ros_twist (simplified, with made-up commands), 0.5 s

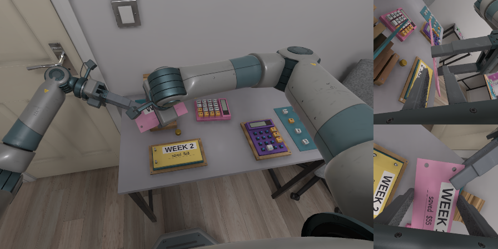R 562 23 177, 50 18 -85, 80 29 53, 91. L 578 77 188, -30 -88 -37, -50 -18 85, 30. Base. Head -10 53. Camera 130 -12 659, 60 -11 -80, -17 -98 0

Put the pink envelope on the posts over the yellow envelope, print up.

right_twist: {linear: {x: -0.021, y: -0.009, z: -0.023}, angular: {x: -0.01, y: 0.14, z: -0.08}}
right_gripper: {position: 0.086}
left_twist: {linear: {x: 0.043, y: 0.084, z: 0.028}, angular: {x: 0.04, y: -0.17, z: -0.05}}
left_gripper: {position: 0.030}
cmd_vel: {linear: {x: 0.000, y: 0.000}, angular: {z: 0.000}}
head: {pan: 0.00, tilt: 0.00}
